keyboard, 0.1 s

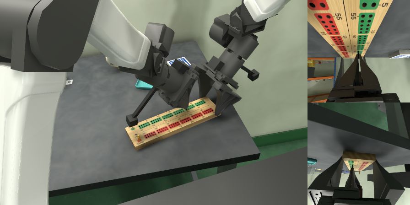R 119 486 522, -60 74 -29, 43 0 -90, 70. L 45 468 502, 60 71 37, -53 0 85, 3. Camera 502, -5 67 74, 100 8 0

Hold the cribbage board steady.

R> x10 L> x3
